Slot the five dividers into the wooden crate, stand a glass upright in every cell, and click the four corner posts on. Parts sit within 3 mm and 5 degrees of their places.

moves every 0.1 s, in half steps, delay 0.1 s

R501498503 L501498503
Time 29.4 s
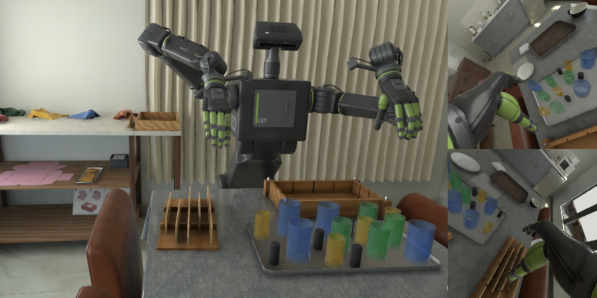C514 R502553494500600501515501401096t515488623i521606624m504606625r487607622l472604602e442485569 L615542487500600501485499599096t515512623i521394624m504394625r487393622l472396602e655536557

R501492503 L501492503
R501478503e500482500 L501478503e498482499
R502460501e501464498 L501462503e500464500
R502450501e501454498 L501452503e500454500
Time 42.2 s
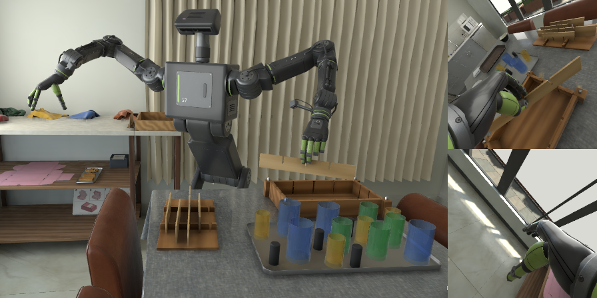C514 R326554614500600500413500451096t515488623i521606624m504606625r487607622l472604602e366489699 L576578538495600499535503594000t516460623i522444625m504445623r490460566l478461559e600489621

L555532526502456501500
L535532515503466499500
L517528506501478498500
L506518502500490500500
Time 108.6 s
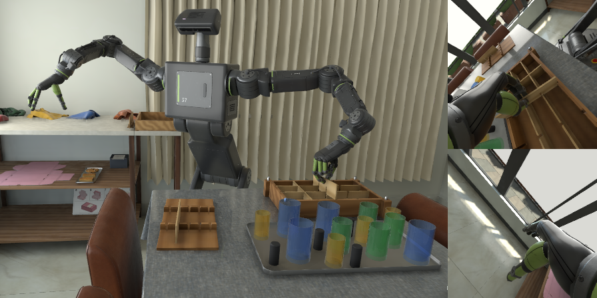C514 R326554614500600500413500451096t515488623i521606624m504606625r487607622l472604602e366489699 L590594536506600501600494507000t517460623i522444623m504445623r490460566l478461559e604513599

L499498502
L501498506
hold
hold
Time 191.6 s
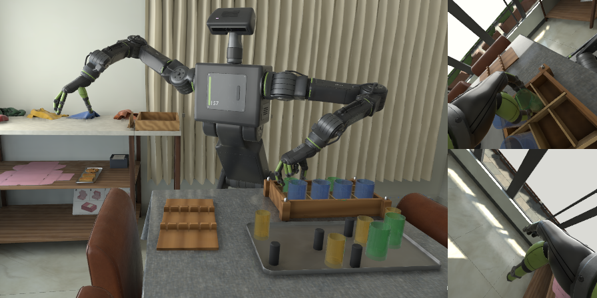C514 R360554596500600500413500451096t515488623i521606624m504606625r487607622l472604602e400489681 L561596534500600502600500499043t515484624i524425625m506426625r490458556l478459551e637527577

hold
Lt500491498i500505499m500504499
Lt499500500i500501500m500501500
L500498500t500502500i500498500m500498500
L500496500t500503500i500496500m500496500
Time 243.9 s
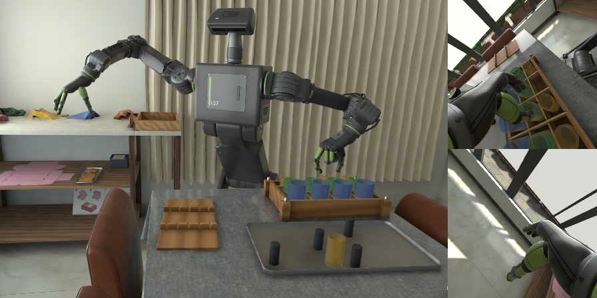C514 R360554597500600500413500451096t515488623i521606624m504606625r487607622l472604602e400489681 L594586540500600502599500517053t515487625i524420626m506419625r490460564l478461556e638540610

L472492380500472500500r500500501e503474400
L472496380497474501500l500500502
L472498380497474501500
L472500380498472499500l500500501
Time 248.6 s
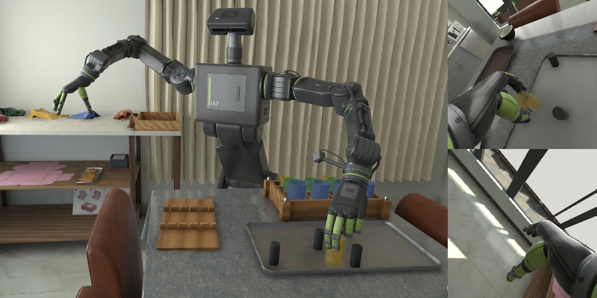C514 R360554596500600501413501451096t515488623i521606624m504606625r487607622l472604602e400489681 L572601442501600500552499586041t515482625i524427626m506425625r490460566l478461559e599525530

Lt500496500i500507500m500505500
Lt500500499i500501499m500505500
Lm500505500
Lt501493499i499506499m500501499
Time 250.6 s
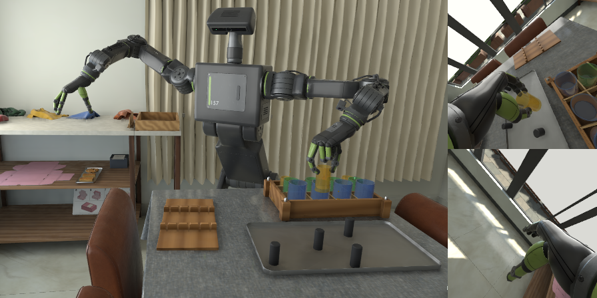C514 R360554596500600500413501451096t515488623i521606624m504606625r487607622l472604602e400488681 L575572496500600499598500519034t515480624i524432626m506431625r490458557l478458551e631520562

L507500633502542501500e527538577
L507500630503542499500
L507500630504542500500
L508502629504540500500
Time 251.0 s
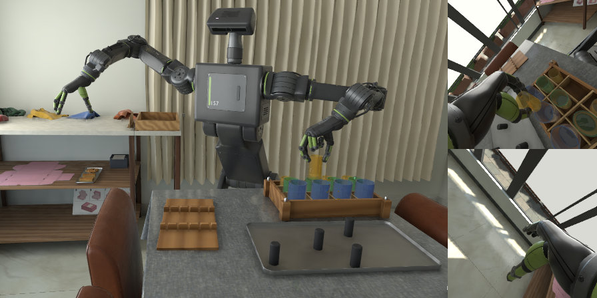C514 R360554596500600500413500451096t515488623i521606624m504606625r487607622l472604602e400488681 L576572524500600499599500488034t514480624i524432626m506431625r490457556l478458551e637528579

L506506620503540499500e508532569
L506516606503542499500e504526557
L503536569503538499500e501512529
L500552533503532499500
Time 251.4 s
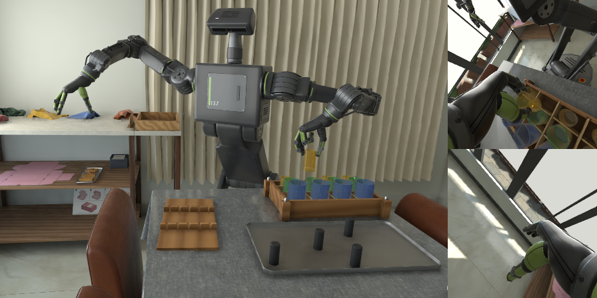C514 R360554597500600500413500451096t515488623i521606624m504606625r487607622l472604602e400489681 L577574548499600499591500459034t514480624i524432626m506431625r490457556l478458551e639534594

L499550509503520499500
L500536500
L500520500
hold
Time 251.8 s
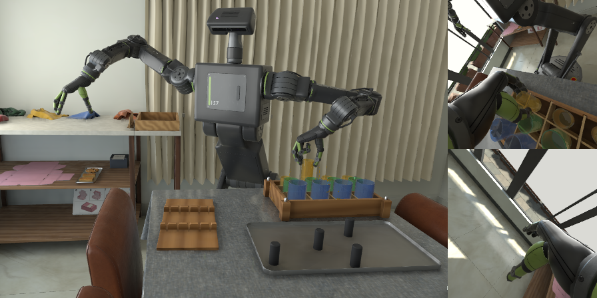C514 R360554596500600500413501451096t515488623i521606624m504606625r487607622l472604602e400488681 L577583551500600500586501448034t514480624i524432626m506431625r490457556l478458551e640533594

L500500500
hold
L499500497
hold
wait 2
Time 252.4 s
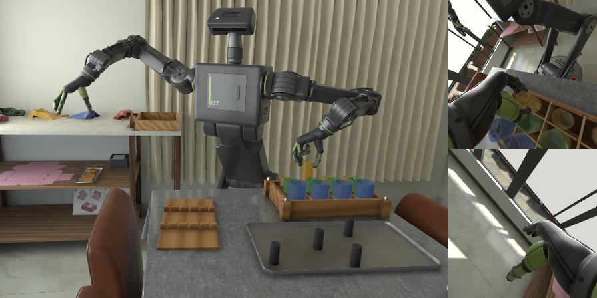C514 R360554596500600500413500451096t515488623i521606624m504606625r487607622l472604602e400488681 L577584551500600500586501448034t514480624i524432626m506431625r490457556l478458551e640533594

hold
hold
L498500496
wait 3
L501510498502500501500
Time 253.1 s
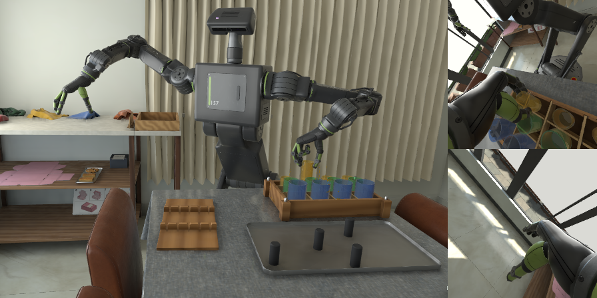C514 R360554596500600500413500451096t515488623i521606624m504606625r487607622l472604602e400488681 L577584550500600500586501448034t514480624i524432626m506431625r490457556l478458551e640533593

L502524497503500499500
L502536497503500499500
L501542498503500499500t502482496i498513496
L500542500e498504492
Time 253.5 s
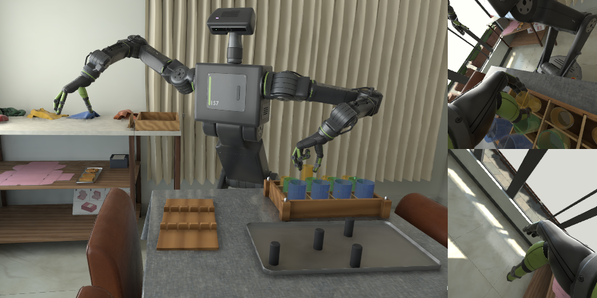C514 R360554596500600500413500451096t515488623i521606624m504606625r487607622l472604602e400488681 L577589550500600502586501448034t514480624i524432626m506431625r490457556l478458551e640532592

L500538500e498502492
L499526497e500496493
L500516500e500490493
L500508500e500490496
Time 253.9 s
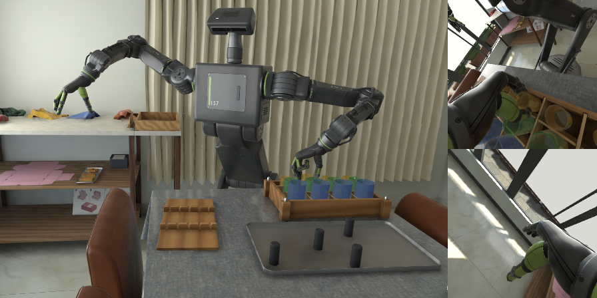C514 R360554596500600500413500451096t515488623i521606624m504606625r487607622l472604602e400488681 L578597550500600503586501448034t514480624i524432626m506431625r490457556l478458551e639532590

L498504499e500492496
Le499498497
hold
hold
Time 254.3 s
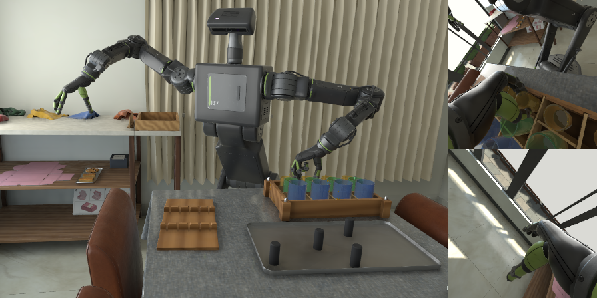C514 R360554596500600500413500451096t515488623i521606624m504606625r487607622l472604602e400488681 L577599550500600503586501448034t514480624i524432626m506431625r490457556l478458551e639530589

hold
Lt501491499i499506499m500503499
Lt499500500i500501500m500501500
Lt500502500i500498500m500498500
L501496498t500504500i500496500m500496500
L501482498t501508500i500487500m500489500r500501502l500501501
L499464497500496500500t501506500r500500504l500500503
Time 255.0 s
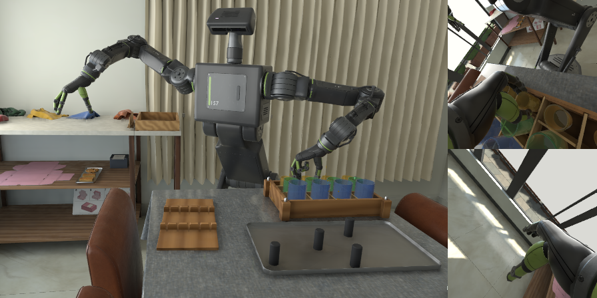C514 R360554596500600500413500451096t515488623i521606624m504606625r487607622l472604602e400488681 L578598550500600503586501449041t514484625i524428626m506428625r490457556l478458551e639530589

L502446489500482500500t501501500i500494500r500501504l500501504
L505438474500470500500r500503504
L511446443500464500500r500503504l501502504
L519460410500462500500r500501505
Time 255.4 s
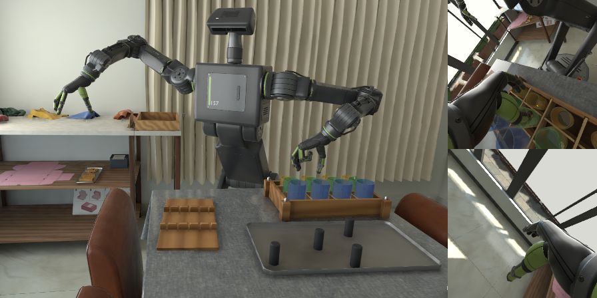C514 R360554596500600500413500451096t515488623i521606624m504606625r487607622l472604602e400488681 L578586546499600502593501462053t515487625i524420626m506420625r490460561l478460555e640531593

L526478386500462500500m501500500l501501503
L527490377500462500500
L526498374498462499500r500500501l500500501
L526500374498464499500
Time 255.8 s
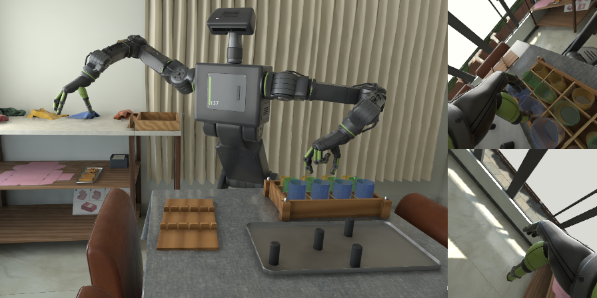C514 R360554596500600500413500451096t515488623i521606624m504606625r487607622l472604602e400488681 L584582522499600502600501490052t515487625i524420626m507420625r490460566l479461559e639528584

L526506374498464499500
L527514377498462499500
L525528387497462498500
L522538403497462498500
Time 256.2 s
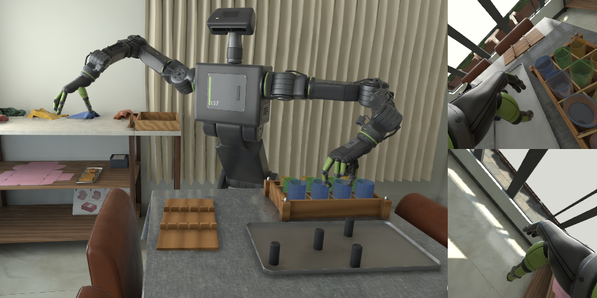C514 R360554596500600500413500451096t515488623i521606624m504606625r487607622l472604602e400488681 L590584496499600502598501518052t515487625i524420626m507420625r490460566l478461559e634523568

L519546426497462498500
L512552451497464498500
L506548475498472499500
L504536491498482499500
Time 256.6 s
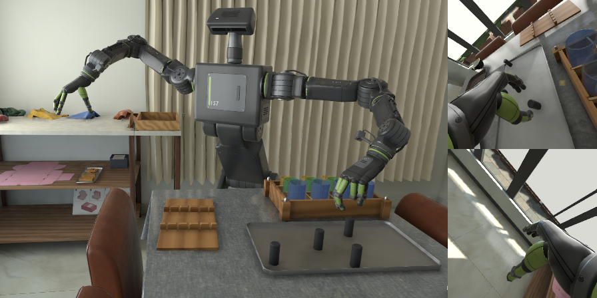C514 R360554596500600500413501451096t515488623i521606624m504606625r487607622l472604602e400488681 L593594481500600501590500543052t515487625i524420626m507420625r490460566l478461559e629522558

L501520498498492499500
L499510502
hold
hold
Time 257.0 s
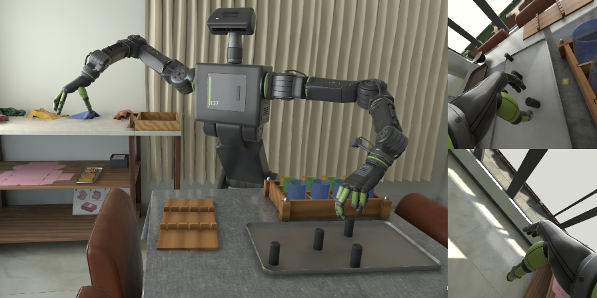C514 R360554596500600500413500451096t515488623i521606624m504606625r487607622l472604602e400488681 L594599481500600500588500548052t515487625i524420626m507420625r490460566l478461559e628523557

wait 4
L501498503
hold
L500498500
hold
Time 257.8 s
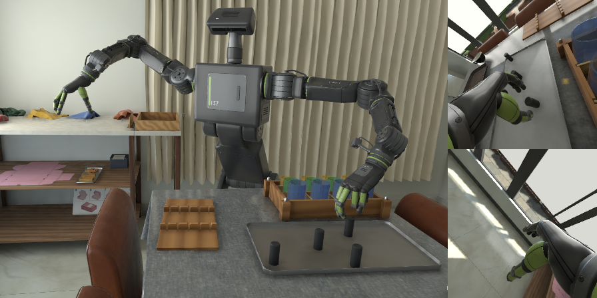C514 R360554596500600500413501451096t515488623i521606624m504606625r487607622l472604602e400488681 L594599481500600500588500548052t515487625i524420626m507420625r490460566l478461559e628523558

hold
L501512503t500495500i500506500m500505500
L501524503
L502530501501498498500t500495500i500506499m500505500
L500528500t500499500m500501500
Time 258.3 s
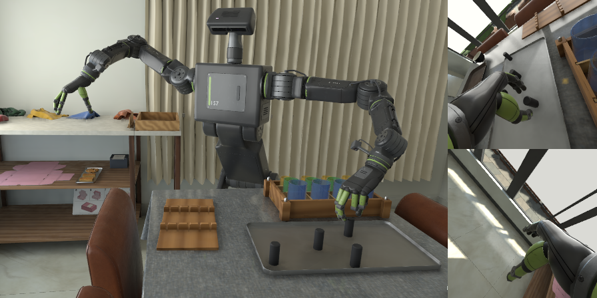C514 R360554596500600500413501451096t515488623i521606624m504606625r487607622l472604602e400488681 L594601481500600500588500548045t515483625i524424626m507423625r490460566l478461559e628523557

L500522500t500492499i500506499m500504499r500500499l501500499
L500512500t500497500i500500501m500502500r500500501l501500500
Lt500492499i500503500m500505499r500500499
L499500502t500502500i500498500m500500501r500500501l500500501
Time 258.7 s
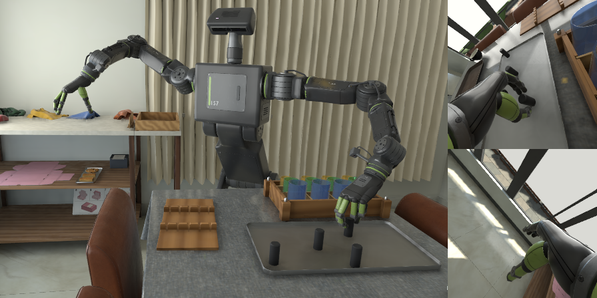C514 R360554596500600500413501451096t515488623i521606624m504606625r487607622l472604602e400488681 L594606481501600501587499549034t515478624i524429625m507427625r490460566l479461559e627524555

Lm500499500
hold
Lt500496500i500505500m500505500
Li500505500m500505500
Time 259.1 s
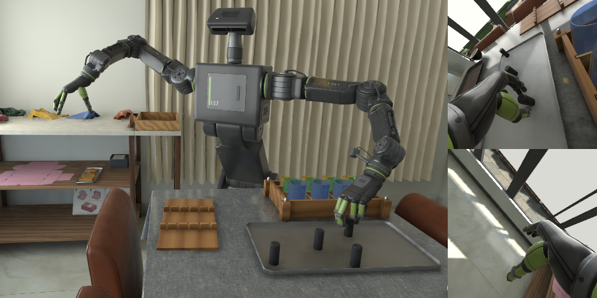C514 R360554596500600500413501451096t515488623i521606624m504606625r487607622l472604602e400488681 L594606481501600500587499549037t515479624i524427625m507427625r490460566l479461560e627524555

Li500505500m500505500
L500498500t500496500i500505500m500505500
Li500505500m500505500
Lt500497500i500505500m500505500
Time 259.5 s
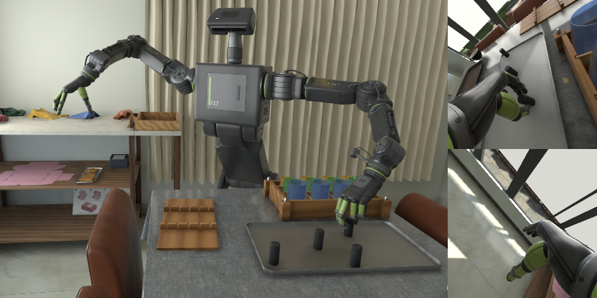C514 R360554596500600500413501451096t515488623i521606624m504606625r487607622l472604602e400488681 L594606481501600500587499549025t515474624i524434625m507434625r490460567l479461560e627524555

Lt500496500i500505500m500505500
Lt500501500i500505500m499500500
Lt501488497i499505498m499505498r500500498l500500499
Lt502475491i498510496m499511495r500500497l500500497
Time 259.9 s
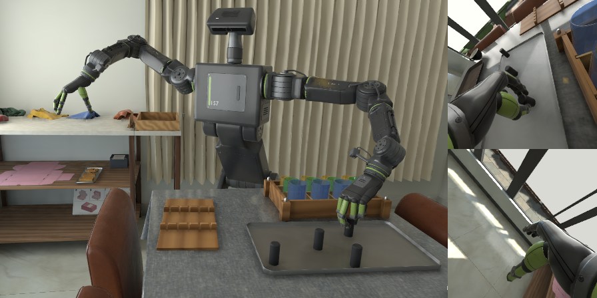C514 R360554596500600500413501451096t515488623i521606624m504606625r487607622l472604602e400488681 L594606481501600500587499549019t515473625i524439626m506438626r490460567l479461560e627524555

L500496500t503470488i497513495m500513494r500500497l501500497
L500482500500502500500i497514495r500500497l501499497
L499462502t503471489i497516494m499515493r500500497
L491444506500504500500r500500497l500500498
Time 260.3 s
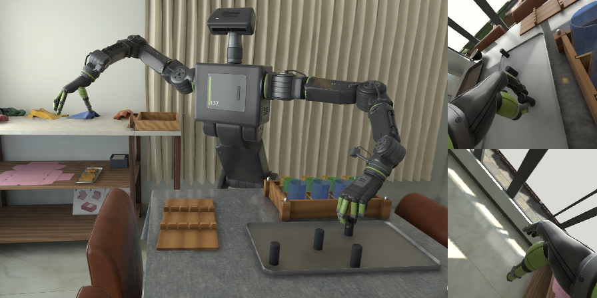C514 R360554596500600500413501451096t515488623i521606624m504606625r487607622l472604602e400488681 L594605481501600501587499548015t515469624i523439626m507439625r490460563l479461556e627524556

L481432511500508500500t503470488i498517494r500500497l500500498
L459428523500508500500t503470487i498518493m500515493l500500498
L435432539500508500500t503469487i497518493r500499497l500499498
L413452554502508501500t503469486m500516492l500499498
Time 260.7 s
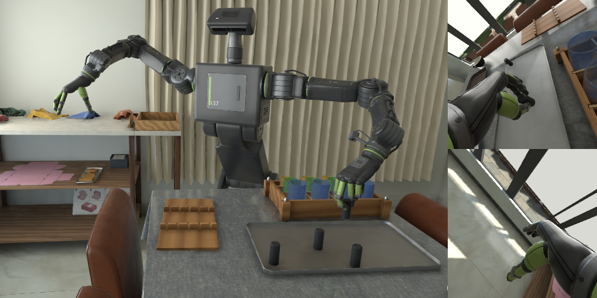C514 R360554596500600500413500451096t515488623i521606624m504606625r487607622l472604602e400488681 L589592484501600500589499545015t515469624i525439625m505439625r490460559l479460554e630522560

L400474559502508501500t503468486
L400490559500510500500r500499499l500499499
L407498557500510500500
L420502546501508503500
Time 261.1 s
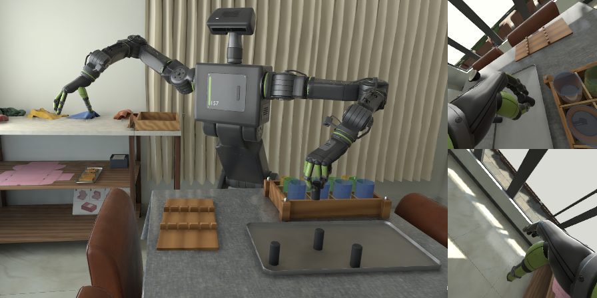C514 R360554596500600500413501451096t515488623i521606624m504606625r487607622l472604602e400488681 L569585496501600500592499539014t515469624i524439626m505439625r490459557l478459552e632522563

L435506539501508503500r499499499
L456512529
L471512519500504500500
L486508510
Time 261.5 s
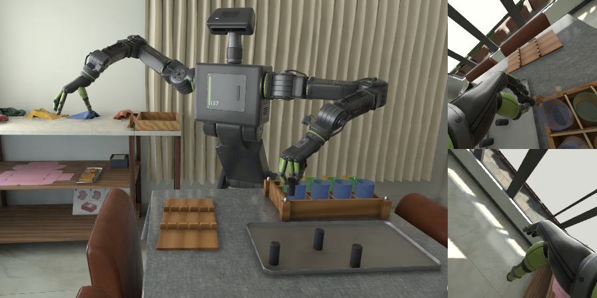C514 R360554596500600500413501451096t515488623i521606624m504606625r487607622l472604602e400488681 L555587504500600500594500534014t515469624i524439626m505439625r490458556l478458551e630522561

hold
L500500500
L500500500
hold
Li496519492r500499499
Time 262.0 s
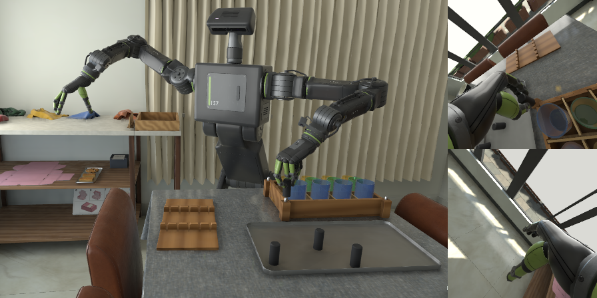C514 R360554596500600500413501451096t515488623i521606624m504606625r487607622l472604602e400488681 L553588505500600500595500533014t515469624i524439626m505439625r490458556l478458551e630522560

hold
hold
L500502500501500503500
L500508500502500504500
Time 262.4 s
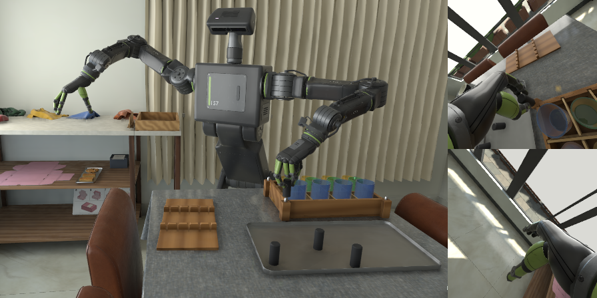C514 R360554596500600500413501451096t515488623i521606624m504606625r487607622l472604602e400488681 L553588505500600500595500533015t515469624i523439626m505439625r490457556l478458551e630522560

L503510499
L500508500
L500510500
L500512500
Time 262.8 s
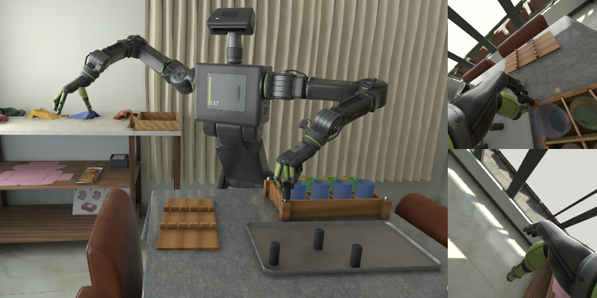C514 R360554596500600500413501451096t515488623i521606624m504606625r487607622l472604602e400488681 L553590506498600501595501533015t515469624i523439626m505439625r490457556l478458551e630523560

L500512500
L500512500
L500514500
L502518501
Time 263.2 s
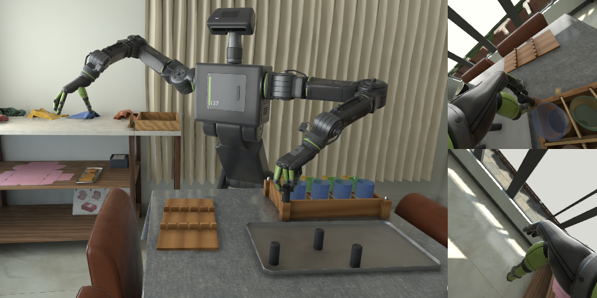C514 R360554596500600500413501451096t515488623i521606624m504606625r487607622l472604602e400488681 L553592505498600501594501533015t515469624i523439625m505440625r490457556l478458551e629523559

L503520499
L503520499
L503520499i498517493
L503518499
L503510499
L502500501
